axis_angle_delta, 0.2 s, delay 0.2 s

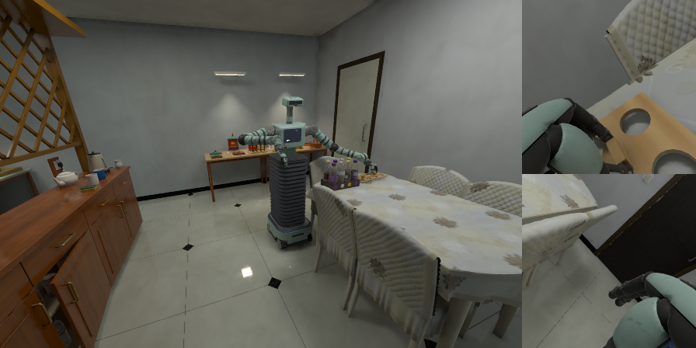R 468 -274 274, 0 0 -100, 100 0 0, 81, tips 13 -10 103, 18 89 104, 3 90 105. L 409 733 47, 30 7 -95, -1 -100 -8, 13, tips 12 -20 105, 13 -55 105, 6 -37 55. Base. Camera 1753 -873 675, -90 29 -31, 32 95 -4

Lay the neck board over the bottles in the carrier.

right position: -0.2 0.0 4.4; rotation: 0.57 -0.82 0.05 0.3; thumb: 0.0 0.0 0.0
left position: -0.1 -0.1 4.5; gripper: 0.0; thumb: 0.2 -1.7 -0.4; index: 0.2 1.4 -0.4; middle: 0.0 -0.1 -0.2
base: 0.0 0.0 0.0
